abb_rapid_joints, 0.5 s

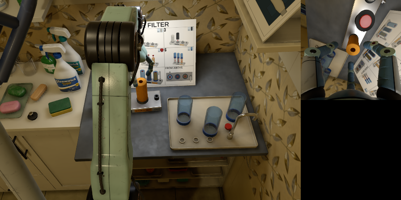R joints -19 24 88 -4 64 7, 479 165 187, -6 -3 -100, 97 25 -7, 71, tips 0 -44 147, 38 22 147, -38 22 147. Torso joints 280. Base. Camera -166 -179 910, 58 27 -77, 37 -93 -4
MoveAbsJ [-19.5,24.2,88.3,-3.6,64.2,6.6], vmax, fine, tool0;
g_MoveTo 71.5;
Set_thumb [0.0,-43.8,146.7];
Set_index [38.1,21.6,146.6];
Set_middle [-37.8,21.7,146.6];
Set_torso [280.2];
Set_base [0.0,0.0,0.0];

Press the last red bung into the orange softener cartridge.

MoveAbsJ [-5.5,26.2,84.8,-2.3,67.3,-43.6], vmax, fine, tool0;
g_MoveTo 71.3;
Set_thumb [0.0,-43.9,146.7];
Set_index [38.3,21.7,146.5];
Set_middle [-38.0,22.0,146.6];
Set_base [-0.1,0.0,0.0];
